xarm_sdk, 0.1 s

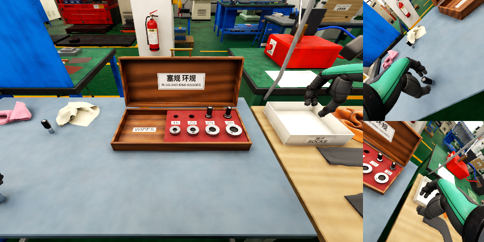R 491 -355 205, 0 0 -100, 100 -5 0, 32, tips 15 23 124, 24 70 125, 6 70 125, -10 40 66, -21 40 59. L 336 490 59, 0 0 -100, -100 2 0, 34, tips 15 -22 124, 23 -71 125, 6 -71 125, -10 -40 66, -22 -39 60. Base. Head 0 33. Camera 150 0 451, 75 0 -66, 0 -100 0
right.set_servo_cartesian([490.9, -355.1, 204.9, 180.0, -0.2, 87.3])
right.set_gripper_position(282)
right.move_thumb(14.7, 23.2, 123.9)
right.move_index(24.2, 70.0, 125.0)
right.move_middle(5.8, 70.0, 124.8)
right.move_ring(-9.8, 39.9, 66.2)
right.move_little(-21.1, 39.5, 59.3)
left.set_servo_cartesian([335.7, 490.3, 58.9, 179.8, 0.1, -91.2])
left.set_gripper_position(301)
left.move_thumb(14.9, -22.2, 124.3)
left.move_index(23.5, -71.1, 125.5)
left.move_middle(6.3, -71.4, 125.2)
left.move_ring(-9.8, -40.2, 65.9)
left.move_little(-21.5, -39.4, 59.6)
base.move(0.0, 0.0, 0.0)
head.move(0.1, 33.0)

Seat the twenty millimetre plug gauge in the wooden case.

right.set_servo_cartesian([491.1, -355.2, 204.7, 180.0, -0.2, 87.3])
right.set_gripper_position(278)
right.move_thumb(14.8, 23.0, 123.9)
right.move_index(24.1, 70.1, 125.0)
right.move_middle(5.8, 69.9, 124.8)
right.move_ring(-9.9, 39.8, 66.2)
right.move_little(-20.8, 39.5, 59.3)
left.set_servo_cartesian([335.8, 490.3, 52.6, 179.8, 0.2, -91.2])
left.set_gripper_position(299)
left.move_thumb(14.7, -22.7, 124.6)
left.move_middle(6.3, -71.3, 125.2)
left.move_ring(-9.9, -40.3, 66.0)
left.move_little(-21.2, -39.5, 59.9)
base.move(-0.2, 0.0, 0.0)
